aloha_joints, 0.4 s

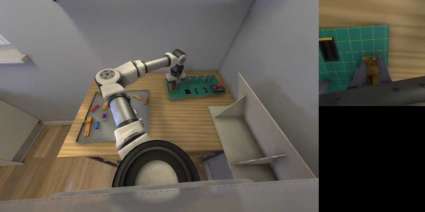R joints -33 93 93 94 87 86 105, 767 -135 42, 1 0 -100, -24 97 0, 23. Torso joints 637. Base. Head -3 54. Camera 242 -4 569, 58 -3 -81, -6 -100 0
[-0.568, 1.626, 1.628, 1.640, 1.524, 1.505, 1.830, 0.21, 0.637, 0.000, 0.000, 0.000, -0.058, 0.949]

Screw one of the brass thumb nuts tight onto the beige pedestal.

[-0.568, 1.618, 1.619, 1.640, 1.526, 1.512, 2.778, 0.00, 0.637, 0.000, 0.000, 0.001, -0.058, 0.948]
